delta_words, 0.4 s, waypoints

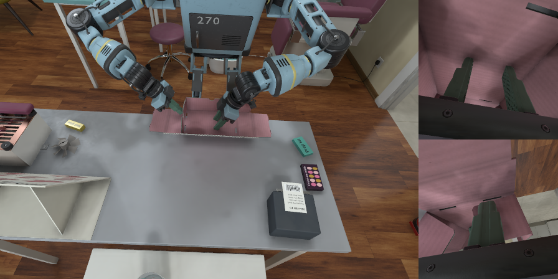R -92 641 621, 64 77 -3, 4 0 100, 0. L 57 656 575, -43 90 0, 0 0 -100, 40. Base. Camera 693, 3 80 60, 100 -4 0

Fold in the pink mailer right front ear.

R right 48 down 7 away 7 tipaway 0 L left 1 down 10 away 1 tipaway 0 B500500500
